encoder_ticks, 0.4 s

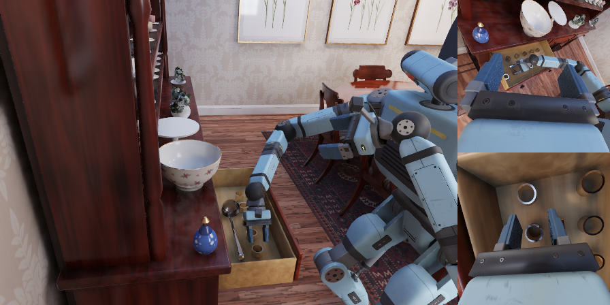R joints 62 25 -89 82 -89 45 -44, 610 -14 105, 2 62 -79, 100 0 3, 45. L joints 63 47 -29 129 -108 71 46, 516 192 609, 64 -66 -39, -56 -75 36, 94. Torso joints 333. Camera 896 871 931, -16 -88 -46, -99 16 4
2757,2334,1038,2982,1037,2557,1547,45,2762,2586,1720,3518,821,2857,2576,94,333

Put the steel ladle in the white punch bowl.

2762,2290,1068,2871,1089,2589,1466,41,2762,2586,1720,3518,822,2857,2576,94,333
